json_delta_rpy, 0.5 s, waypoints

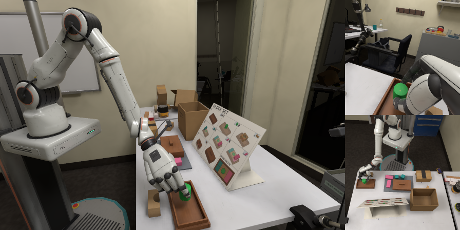R 696 -4 828, 47 12 -87, 52 -84 16, 21, tips 21 37 176, 21 97 178, 9 63 89, -14 60 80, -31 60 72. Camera 836 -483 1295, -32 89 -34, 94 33 -4

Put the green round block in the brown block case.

{"arm": {"position": {"x": -1.1, "y": 2.8, "z": -10.7}, "rotation": {"roll": 0.0, "pitch": 0.1, "yaw": -0.5}, "grip": 0.05, "thumb": {"thumb_x": 1.3, "thumb_y": 18.3, "thumb_z": -3.9}, "index": {"index_x": 2.3, "index_y": -17.8, "index_z": -4.1}, "middle": {"middle_x": 0.0, "middle_y": -0.5, "middle_z": 0.6}, "ring": {"ring_x": -0.2, "ring_y": 0.4, "ring_z": -0.1}, "little": {"little_x": 0.6, "little_y": 0.0, "little_z": -0.2}}}
